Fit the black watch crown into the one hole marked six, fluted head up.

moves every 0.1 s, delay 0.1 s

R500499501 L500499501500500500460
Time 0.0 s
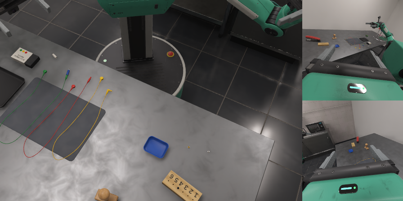C561 R422632383570514430429499429110e325662484 L580637401409514461460494591110e632712463

L498501497502498499460
L495504491505495497460
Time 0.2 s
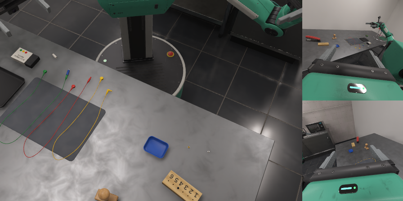C561 R422632383570514430429500429110e325662483 L580638400410515460459493591082e633711464

L489508479508492495460
L482512465510489493460
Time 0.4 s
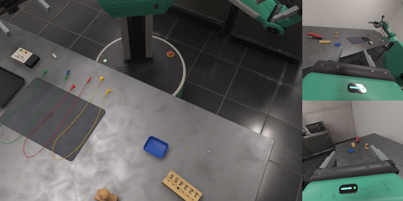C561 R422632383570514430429500429110e325662483 L578640396413521456453490588043e634708464

L478515458512488492479
L477516456512488492500e499478476
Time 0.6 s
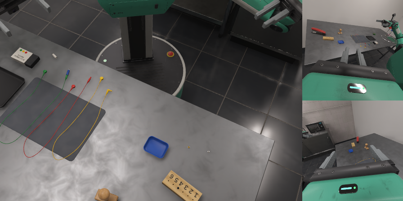C561 R422632383570514430429500429110e325662483 L573643386418531451445485582022e636703461

L478516457512487493500e494481470
L477516457512487493500
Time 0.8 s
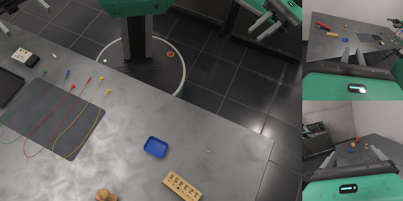C561 R422632382570514430429500429110e325662483 L568647377425540447437481575022e634699455

L478516457512487492500
L478516458512487492500
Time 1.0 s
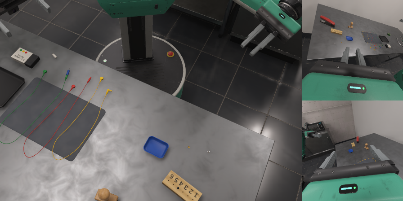C561 R422632382570514430429500429110e325662483 L563651367433549445429479567022e632694447

L478517458512487492500
L478517458512487492500
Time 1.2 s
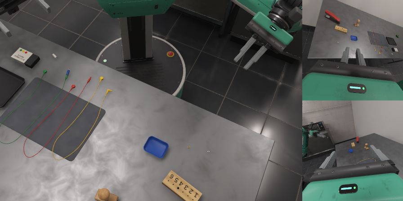C561 R422632383570514430429500429110e325662483 L558655358441559444422477558022e627690439

L478517459511488493500
L478517460511489493500
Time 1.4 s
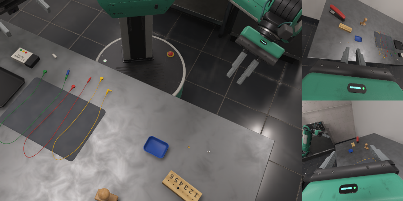C561 R422632382570514430429500429110e325662483 L553659348450567445416477549022e622687431

L478518460510490494500
L477518460508491494500
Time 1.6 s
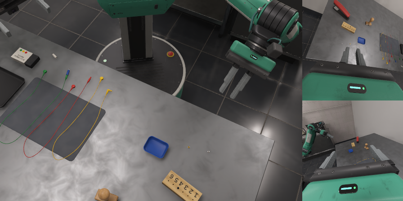C561 R422632382570514430429500429110e325662483 L548663340457573447411478541022e615683423

L477518460506492495500
L477518460505494497500
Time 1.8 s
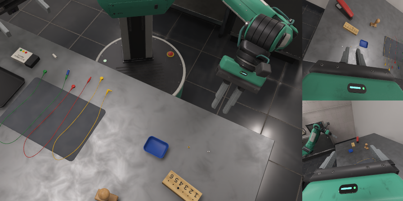C561 R422632382570514430429500429110e325662483 L543667331463578449408480534022e608681417

L477519460504495497500
L477520460503496497500e461495475
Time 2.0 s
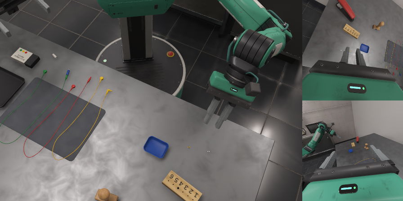C561 R422632382570514430429500429110e325662484 L538672322467580450407480530022e600679412

L476521461503496498500e461496478
L477522462503496498500e460495480
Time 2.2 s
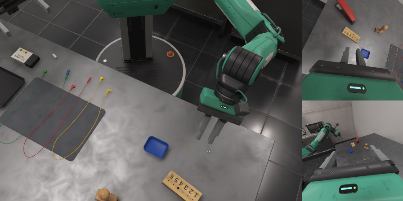C561 R422632382570514430429500429110e325662484 L533677313470582452406481527022e592678407

L479523465504497497500
L480523469505499495500
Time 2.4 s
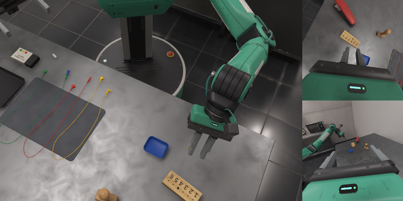C561 R422632382570514430429500429110e325662484 L528682305473584454405482525022e583676403

L483522473505500493500
L486521478505500492500
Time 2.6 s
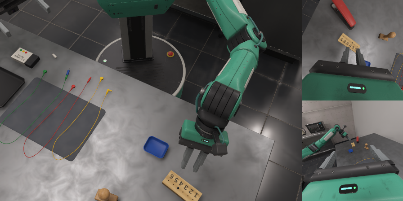C561 R422632382570514430429500429110e325662484 L524687299477588458404486524022e574673400

L489520483506499492500
L491519488507499493500
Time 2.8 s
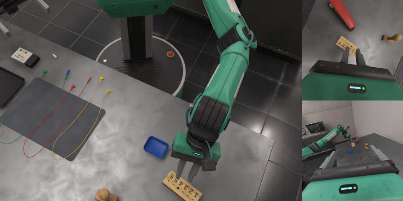C561 R422632382570514430429500429110e325662484 L522692295483591462403491523022e565669398

L494517492506500493500
L496514496505500493500
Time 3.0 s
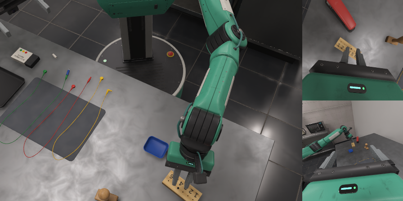C561 R422632382570514430429500429110e325662484 L520696292487593466403495523022e556666397

L498510499505500494500
L499506501504500496500
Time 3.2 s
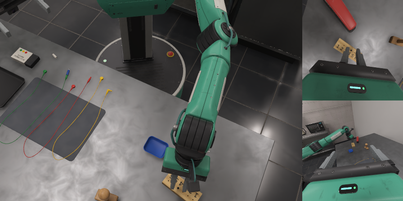C561 R422632382570514430429500429110e325662484 L520698292492595470403498522022e548662397

L500502502
L501501502500500499500
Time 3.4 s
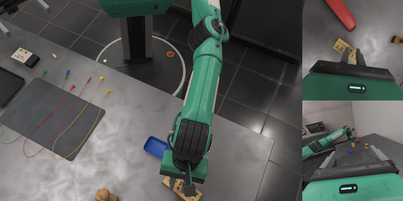C561 R421632383570514430429500429110e325662484 L519699291493596472403500523022e544661397

hold
L501499503
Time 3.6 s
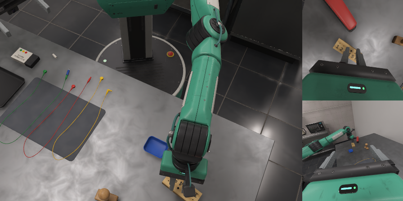C561 R422632383570514430429500429110e325662483 L519699291493596472403500523022e543660397

hold
hold
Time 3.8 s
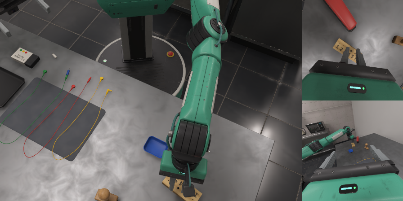C561 R422632383570514430429500429110e325662483 L520699291494596472403500523022e544661397

hold
hold
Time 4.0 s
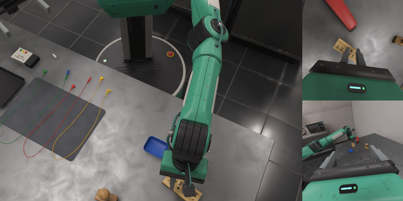C561 R422632383570514430429500429110e325662484 L519699291494596472403500523022e544661397

hold
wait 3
L501501502500500500492
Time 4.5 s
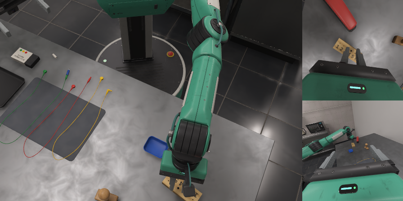C561 R422632383570514430429500429110e325662484 L519699291494596472403500523022e544661397

L502503502
L502505503
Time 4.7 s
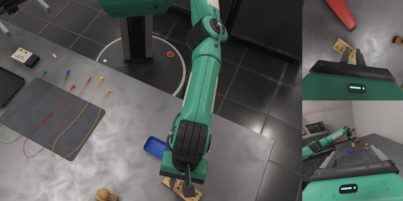C561 R422632383570514430429500429110e325662484 L519700291494596472403500523014e543661397

L503507503
L502508503
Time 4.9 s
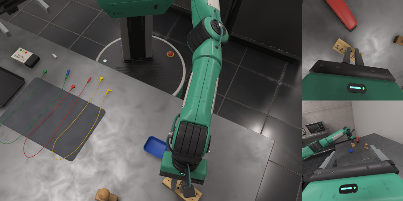C561 R422632383570514430429500429110e325662483 L520702291494596472403500523014e545663397

L501507502
L501505502
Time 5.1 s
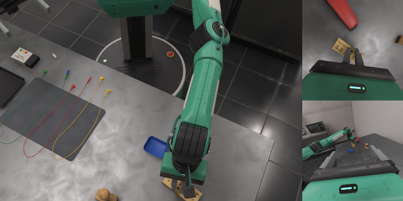C561 R422632382570514430429500429110e325662483 L520704291494596472403500522014e546664397

L501504503
L501503503
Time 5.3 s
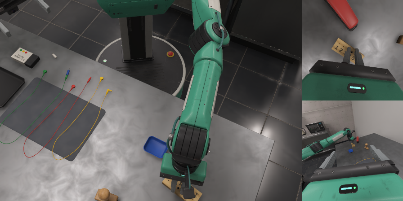C561 R422632383570514430429500429110e325662484 L520705291494596472403500523014e546665397

L502502502
L501501502
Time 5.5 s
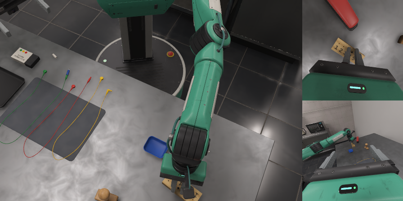C561 R422632383570514430429500429110e325662484 L520705291494596472403500523014e546665397

hold
hold
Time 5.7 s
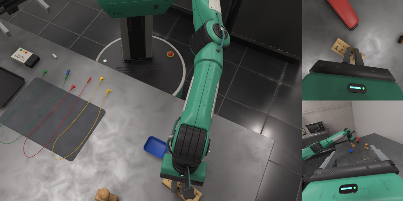C561 R422632383570514430429500429110e325662484 L520705291494596472403500523014e546665397

hold
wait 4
L501499502500500500493
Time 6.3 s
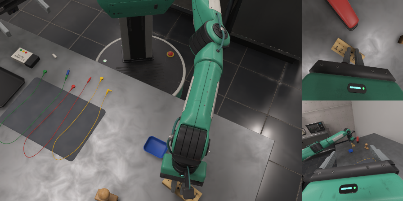C561 R422632383570514430429500429110e325662483 L520705291494596472403500523014e546665397

hold
hold
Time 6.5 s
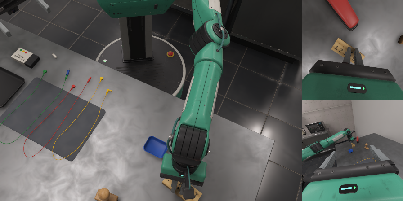C561 R422632383570514430429500429110e325662483 L520705291494596472403500522005e546665397

L501499503500500500497
hold
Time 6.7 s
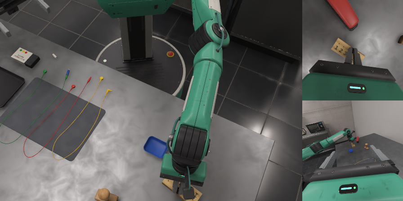C561 R422632383570514430429500429110e325662483 L520705291494596472403500523005e546665397

hold
L501499502499500500509
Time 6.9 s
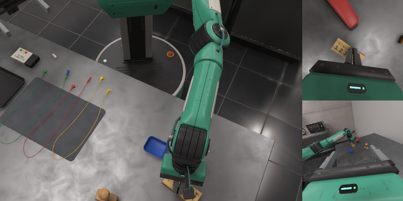C561 R422632382570514430429500429110e325662483 L520705292494596472403500523004e546665397

hold
hold
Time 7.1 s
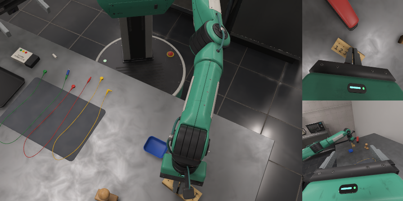C561 R422632383570514430429500429110e325662483 L520705291494596471403501523005e547666397

hold
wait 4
L501499504
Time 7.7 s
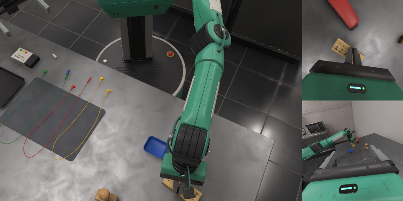C561 R422632383570514430429500429110e325662483 L520705291494596471403501523005e547666397

hold
L502499503
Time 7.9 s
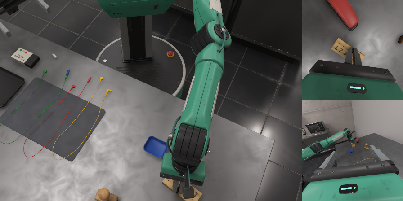C561 R422632383570514430429500429110e325662484 L520705292494596471403501522005e549666397

hold
hold
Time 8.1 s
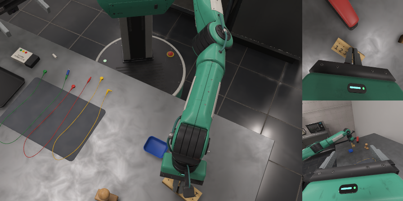C561 R422632383570514430429500429110e325662484 L520705292494596471403501523005e549667397

L501497502
L501495502
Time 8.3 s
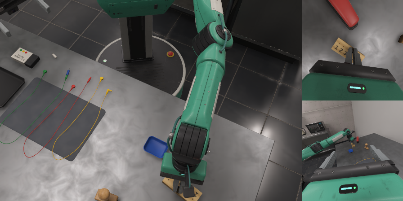C561 R422632383570514430429500429110e325662484 L520705292494596471403501523005e549666397

L500493503
L498493505
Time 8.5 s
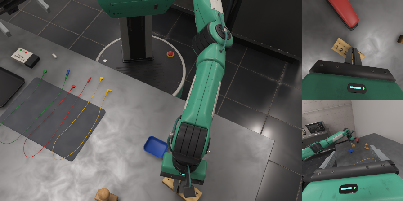C561 R422632383570514430429500429110e325662484 L520704292494596471403501523005e549666397

L493494509
L489496513
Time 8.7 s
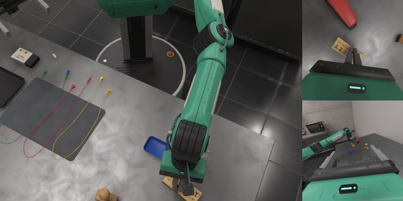C561 R422632383570514430429500429110e325662484 L519703294494596471403501522005e551667397

L488499514
L490502512
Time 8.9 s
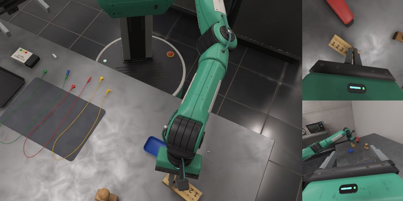C561 R422632383570514430429500429110e325662484 L516702296494596471403501522005e554669397

L494504508
L497503504
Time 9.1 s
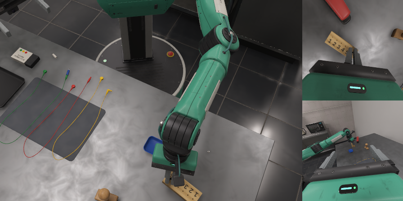C561 R422632383570514430429500429110e325662484 L514704298494596471403501523005e555670397

L500502503500500501500
L500500502
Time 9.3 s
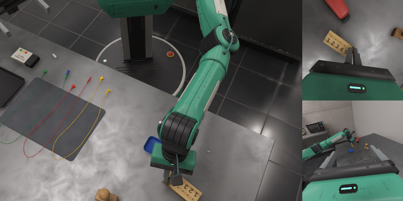C561 R422632382570514430429500429110e325662483 L514704298494596471403500523005e555671397

hold
hold
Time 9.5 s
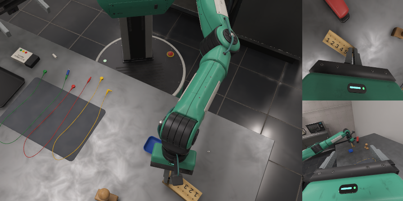C561 R422632383570514430429500429110e325662483 L514704298493596471403500523005e555671397

hold
hold
hold
L501499501
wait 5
L501499500
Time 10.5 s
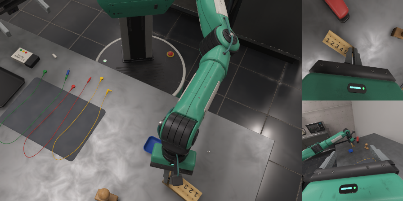C561 R422632383570514430429500429110e325662484 L514704298493596471403500523005e555671397

L501500500
L500501501
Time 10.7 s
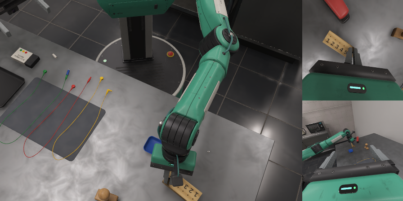C561 R422632383570514430429500429110e325662484 L514704298493596471403500523005e554671397

L501501501
L501501501
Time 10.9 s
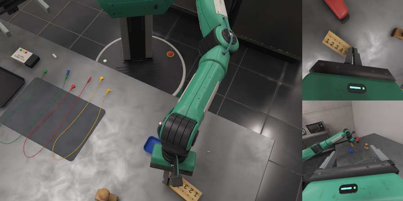C561 R422632383570514430429500429110e325662484 L514705298493596471403500523005e554671397

hold
L500500502
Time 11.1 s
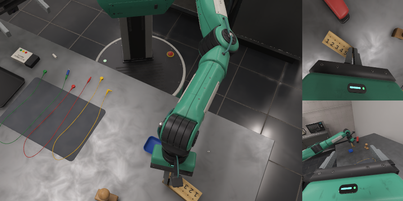C561 R422632383570514430429500429110e325662484 L514705298493596471403500523005e554671397

hold
hold
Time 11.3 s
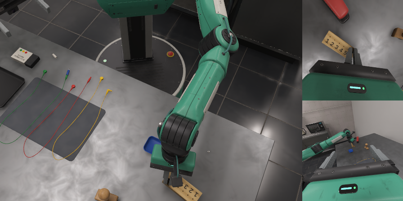C561 R422632383570514430429500429110e325662484 L514705298493596471403500523005e554671397

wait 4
L501499501
hold
L501498501
hold
L501499501
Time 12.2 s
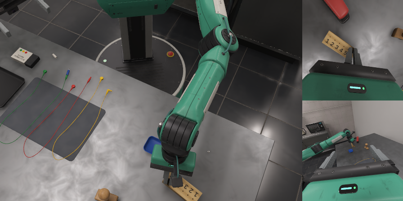C561 R422632383570514430429500429110e325662483 L514705297493596471403500523005e554671397

hold
L501500501
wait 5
L500499502
L500498502
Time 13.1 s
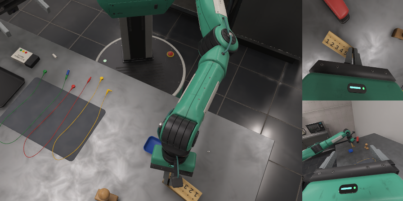C561 R422632383570514430429500429110e325662483 L514705297493596471403500523005e554671397

hold
hold
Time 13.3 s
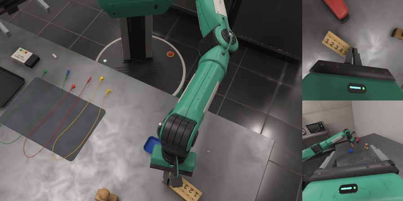C561 R422632382570514430429500429110e325662483 L514705298493596471403500523005e554671397

L501499502
L501500502
hold
